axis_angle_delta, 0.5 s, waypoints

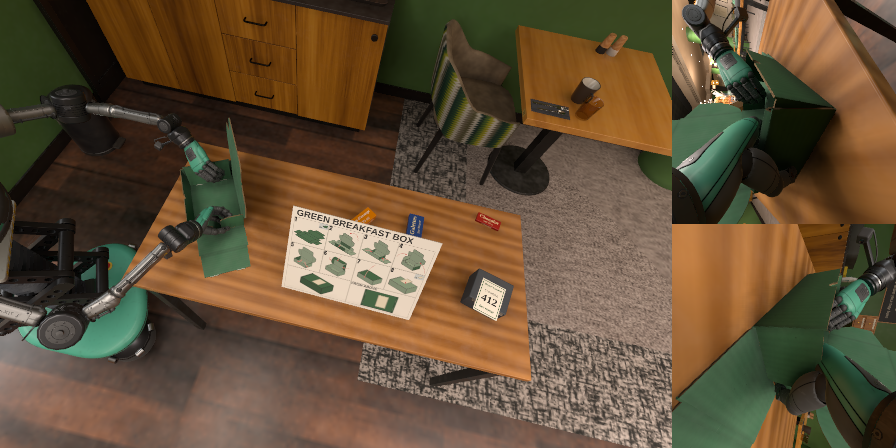R 698 -119 24, 74 -7 -67, 1 99 -10, 4, tips 16 40 121, 21 57 123, 4 62 124, -12 61 121, -27 62 109. L 702 110 31, 62 -3 -79, 9 100 4, 28, tips 16 -29 123, 20 -75 126, 4 -70 125, -13 -67 122, -27 -69 109. Base. Camera 792 -729 1065, 23 43 -87, 94 -32 9

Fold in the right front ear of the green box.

right position: 0.5 -0.2 0.4; rotation: -0.07 -0.99 0.08 7.0; gripper: 2.7; thumb: -0.2 -1.8 0.4; index: 0.0 0.7 0.3; middle: 0.0 0.3 0.2; ring: 0.0 0.4 0.0; little: 0.0 0.5 0.0
left position: 0.1 0.0 -0.2; rotation: 0.11 0.79 0.61 0.9; gripper: 1.4; thumb: 0.5 -2.5 -1.0; index: 0.1 1.7 -0.4; middle: 0.0 1.0 -0.4; ring: 0.0 -0.1 0.0; little: 0.0 -0.1 0.0
base: 0.0 0.0 0.0
